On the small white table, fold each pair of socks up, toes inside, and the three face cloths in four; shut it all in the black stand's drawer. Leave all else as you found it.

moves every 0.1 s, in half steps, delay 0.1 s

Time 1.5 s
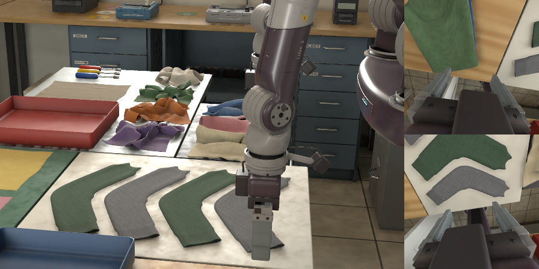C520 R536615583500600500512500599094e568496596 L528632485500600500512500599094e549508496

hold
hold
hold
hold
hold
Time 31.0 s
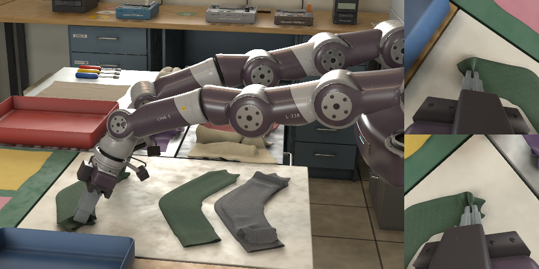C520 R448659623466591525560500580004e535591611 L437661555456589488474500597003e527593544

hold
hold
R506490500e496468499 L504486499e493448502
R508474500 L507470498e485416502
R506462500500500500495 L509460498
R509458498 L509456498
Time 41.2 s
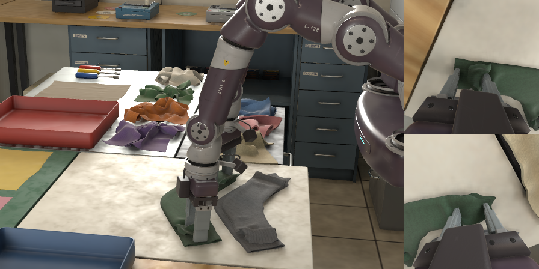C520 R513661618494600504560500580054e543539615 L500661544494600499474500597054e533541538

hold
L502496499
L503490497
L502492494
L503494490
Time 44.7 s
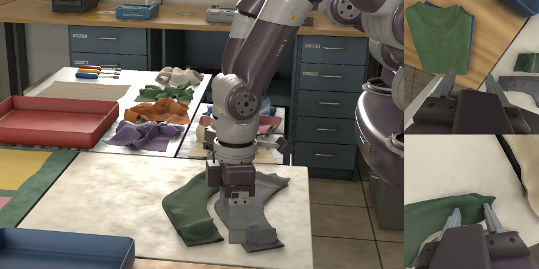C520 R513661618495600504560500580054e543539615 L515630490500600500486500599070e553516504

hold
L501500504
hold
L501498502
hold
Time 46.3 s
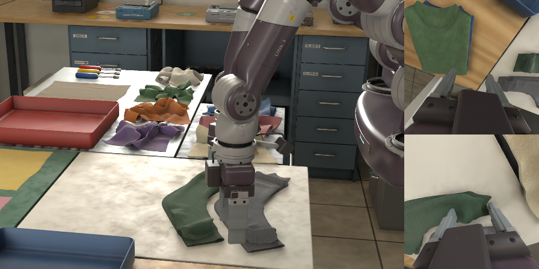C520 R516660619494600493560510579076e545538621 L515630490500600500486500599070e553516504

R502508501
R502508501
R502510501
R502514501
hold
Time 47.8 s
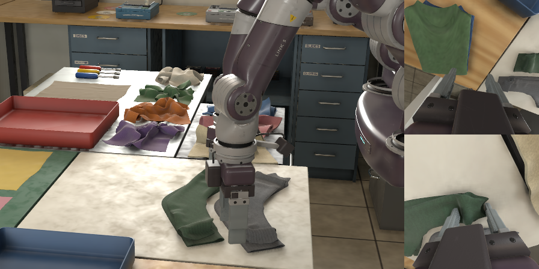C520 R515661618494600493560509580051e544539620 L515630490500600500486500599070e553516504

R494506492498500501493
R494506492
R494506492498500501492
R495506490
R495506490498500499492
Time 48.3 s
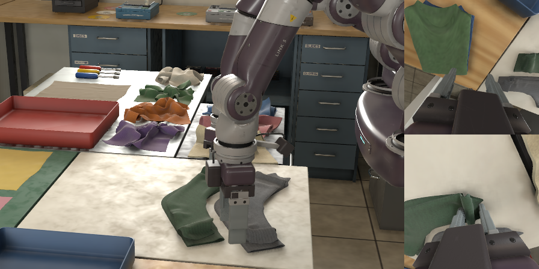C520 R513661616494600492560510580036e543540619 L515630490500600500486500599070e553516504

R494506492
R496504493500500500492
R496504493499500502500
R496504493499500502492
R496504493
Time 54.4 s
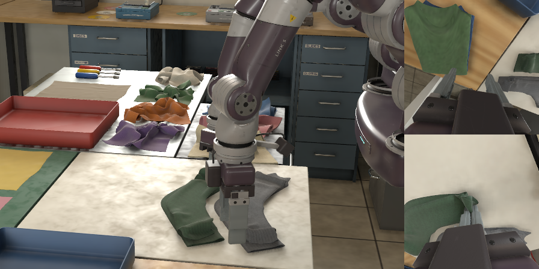C520 R510661613494599492560510580006e543541617 L515630490500600500486500599070e553516504

R498478493506500493500
R495470490509498492500
R495466488510496493500
R496466486512496493500
R494468486513496491500
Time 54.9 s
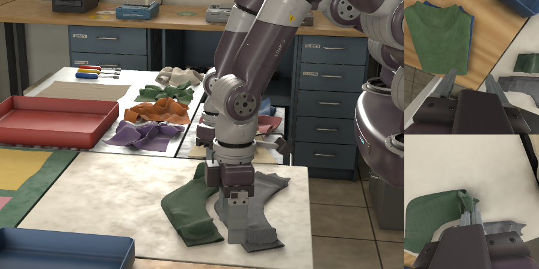C520 R509656610499600497559503581006e544538613 L515630490501600500486500599070e553516504

R491472483515494490500
R488472478515492490500
R485470473518490489500
R486472469520490487500
R485478466520490487500
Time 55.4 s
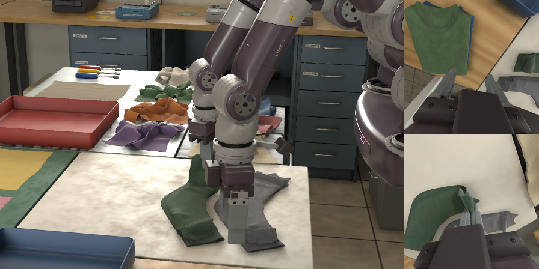C520 R506648605507599511553487583006e545537605 L515630490500600500486500599070e553516504

R485484466520490489500
R486494471517490491500
R494500484
R501500496502498499500
hold
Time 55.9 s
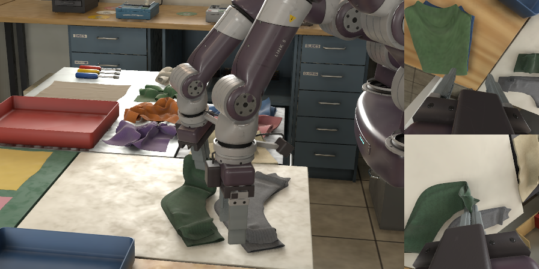C520 R502645597515595527545469584006e543544595 L515630490500600500486500599070e553516504

hold
hold
hold
hold
R494502486501496504500
R486506471501492511500
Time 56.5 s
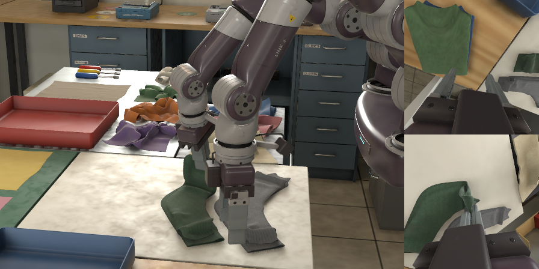C520 R502645597515595527545469584006e543544595 L515630490501600500486500599070e553516504

R481508465502490513500
R483508466503490511500
R486510471502492509500
R488512476500492508500
R491512481498492508500
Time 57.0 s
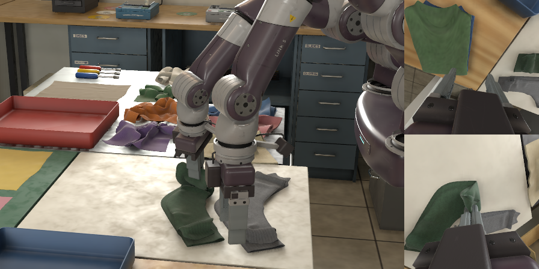C520 R498647589504595530541471587006e544546589 L515630490500600500486500599070e553516504

R495514482498494506500
R496516484501494504500
R496518486501494504500
R494518486499494504500
R497520489
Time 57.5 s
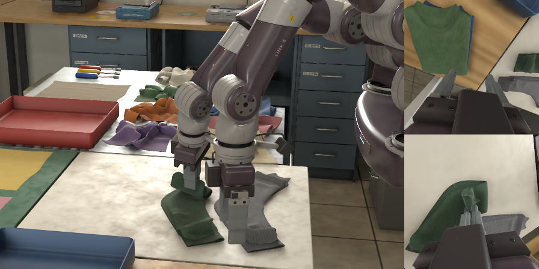C520 R496651584498595530537473589006e544550586 L515630490500600500486500599070e553516504

R498522493499496502500
R499522496499496502500
R501514498
hold
hold
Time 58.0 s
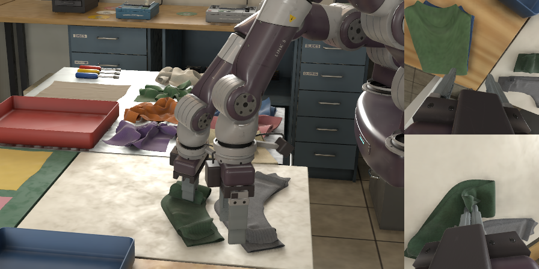C520 R495657581496596529535474590006e544555584 L515630490500600500486500599070e553516504

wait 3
R503498503
hold
R501498502
R501498502
hold
R502498501500498500512
R499498496
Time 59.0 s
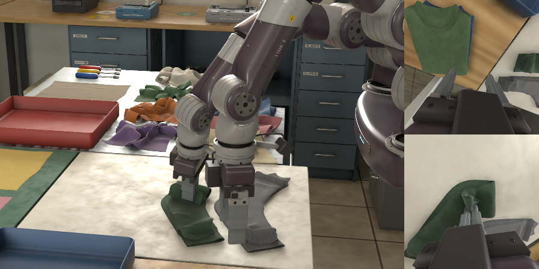C520 R495657582496596529535474590006e544554584 L515630490500600500486500599070e553516504

R497498489500500500518
R496498484
R498498485
R496496484498500501500
R497492482495498503504
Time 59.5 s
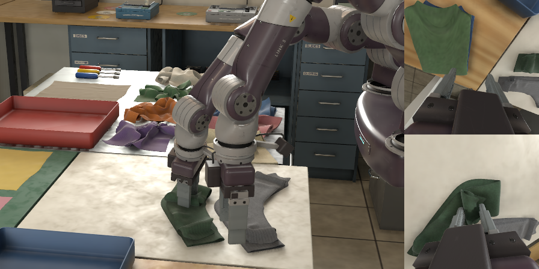C520 R493657578496596529535474590036e544556583 L515630490500600500486500599070e553516504

R498488485493498502500
R499482489491500503505
R502474494491500503500
R506468500489502501505
R509458505490504499500
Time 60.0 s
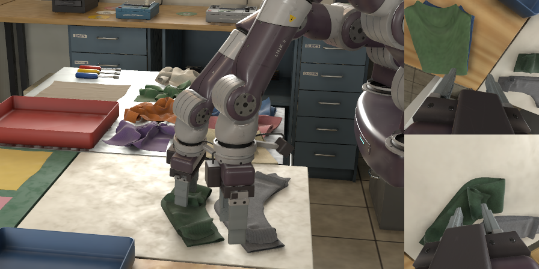C520 R493653575493597523534480592045e545553583 L515630490501600500486500599070e553516504

R512454508488504497500
R509468505
R505486504
hold
hold
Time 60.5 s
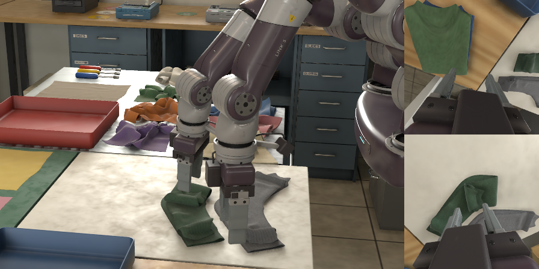C520 R494645576495598517536486592050e546544586 L515630490500600500486500599070e553516504

R529490521496504499506
R555480539494508498512
R569478548494510500500
R569484549494510498507
R565488548492510498500
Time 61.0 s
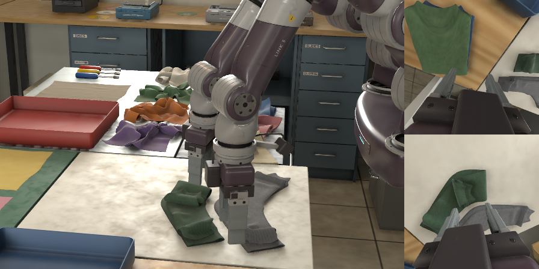C520 R503643582496599514540489591062e550535590 L515630490501600500486500599070e553516504

R564492546492510498506
R564494546494510498500
R561496547494508498500
R558500544494508498500
R556504544494508498503
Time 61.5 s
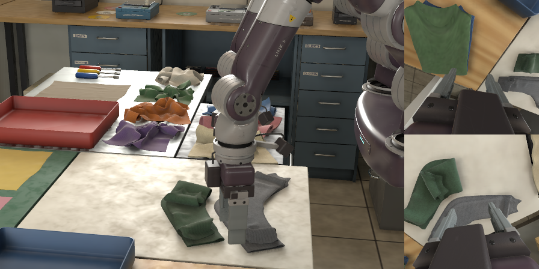C520 R519641593497600507548495588075e556525599 L515630490501600500486500599070e553516504

R556510544494508500500
R554516543494508500500
R554522543494508500500e489498530 Le502500501
R552524542494508500500
R547528539494508500500
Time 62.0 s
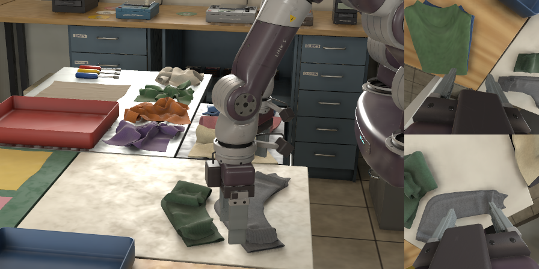C520 R533645604497600502554500584078e557522607 L515630490501600500486500599070e553516504

R542530535494506500504e504524535 Le498500499
R540532535494506500500e530532538 Le496500499
R543536538493506502500
R541532531496504501500
R527518516498502499500
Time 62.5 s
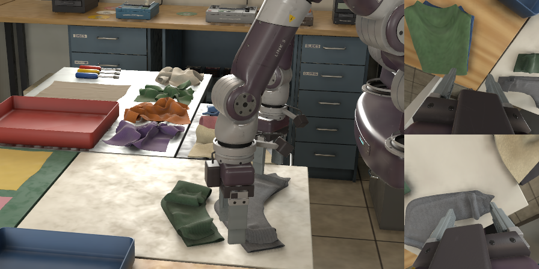C520 R543653614496600496559506580082e561528616 L515630490501600500486500599070e553516504

hold
hold
hold
hold
hold
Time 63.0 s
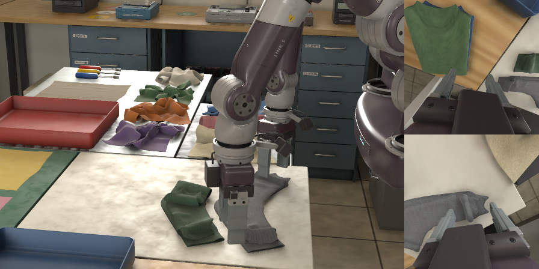C520 R546656616496600495560506580082e564531618 L515630490501600500486500599070e553516504

R504500499
hold
hold
hold
R504510501
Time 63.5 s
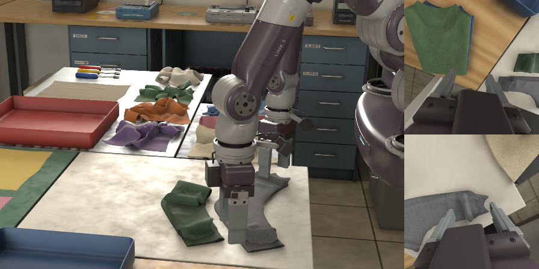C520 R546656616496600495560506580082e564531618 L515630490500600500486500599070e553516504

R504520501
R504522501
R502518501
R502514501
R502510501
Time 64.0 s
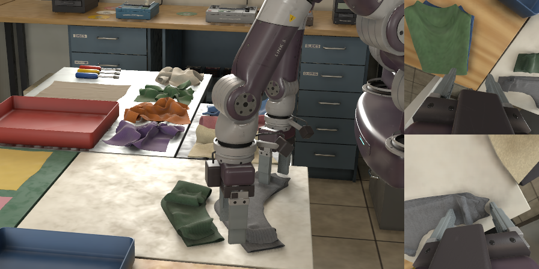C520 R547661616496600495560506580082e564535618 L515630490500600500486500599070e553516504

R502506501
R502504501
hold
hold
R501504498
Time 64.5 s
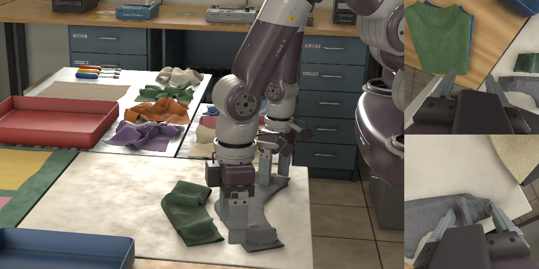C520 R547661616496600496560505580082e564536617 L515630490500600500486500599070e553516504

R498506493498500499491
R495506490
R493504490498500501492
R491504489
R493504490498500501491
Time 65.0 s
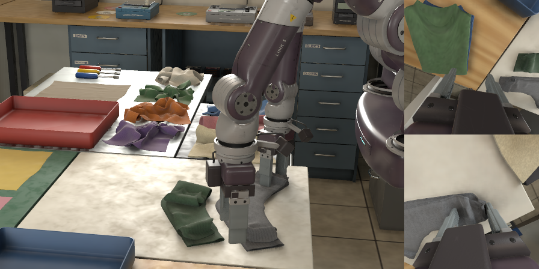C520 R546661614496600496560505580065e562536616 L515630490500600500486500599070e553516504

R491506489
R492506491498500499491
R492506491
R495504490500500500492
R495504490
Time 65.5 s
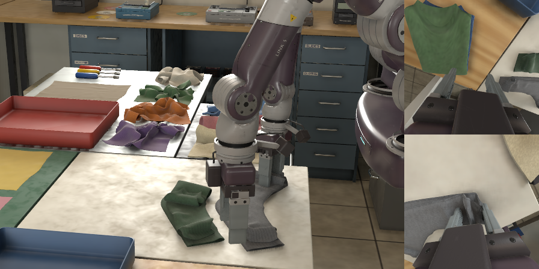C520 R544661612496600495560506580039e561536615 L515630490500600500486500599070e553516504

R496504493500500500491
R496504493
R496504493500500500490
R496504493500500500490
R498506493501500498493
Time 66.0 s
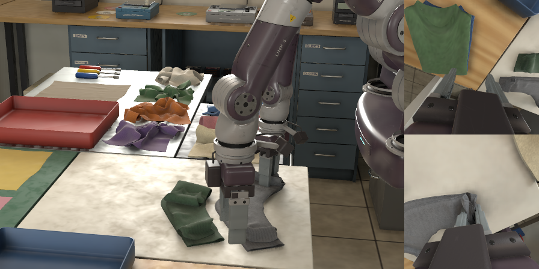C520 R542661610496600495560507580020e560536613 L515630490500600500486500599070e553516504

R498504493
R498504493500500500491
R499506498500500500487
hold
hold
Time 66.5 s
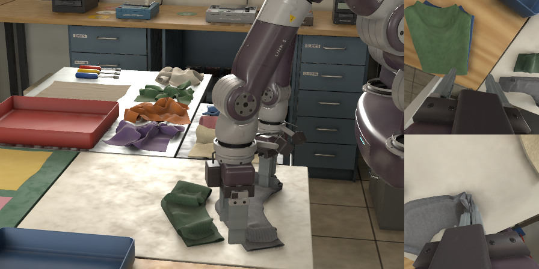C520 R541661608496600495560506580007e559536612 L515630490500600500486500599070e553516504

hold
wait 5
Re508508500 Le501500498
R502504501
R502492501502500499500e501494496 Le499500502
R499478498506498495500e484478489 Le499500502
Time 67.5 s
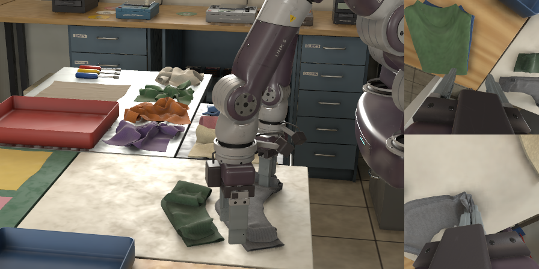C520 R541661608496600495560506580007e560537612 L515630490501600500486500599070e553516504

R498470493506498493500e472468483 Le499500502
R498468491506496493500
R497470489508496494500
R494470486509496497500
R491470483511494497500
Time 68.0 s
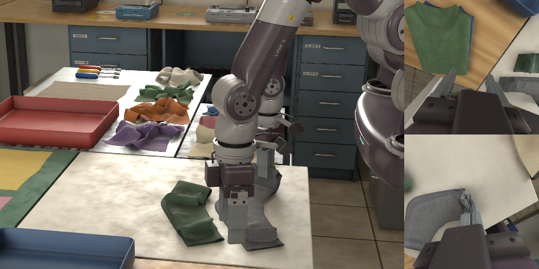C520 R540654606501600501558498581006e556529608 L515630490500600500486500599070e553516504

R490470478512492495500
R487470473514492494500
R486472469514490494500
R483478466514490496500
R484486464514490496500
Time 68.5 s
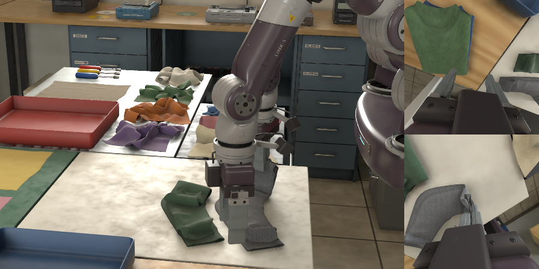C520 R536646598505599513552486585006e560526600 L515630490500600500486500599070e553516504

R484494464514490496500
R482500463514490496500
R482506463511490497500
R482510463511490499500
R485512466511490499500
